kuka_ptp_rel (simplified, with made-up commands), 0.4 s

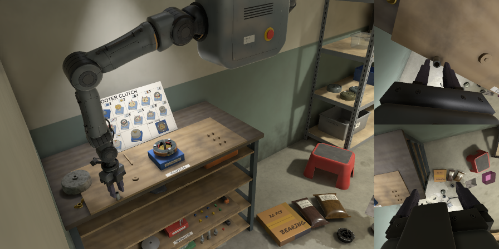R joints -46 124 18 98 -55 18 123, 453 -486 380, 0 0 -100, 0 -100 0, 94. L joints 12 82 -87 91 -15 -9 -68, 134 550 55, 0 0 -100, 34 -94 0, 34. Torso joints 670. Base. Camera -834 756 899, 74 -44 -50, -54 -84 -7

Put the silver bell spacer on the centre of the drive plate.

L: PTP_REL {A1 -0.07, A2 -0.86, A3 -0.01, A4 -0.88, A5 0.09, A6 0.02, A7 -0.06}
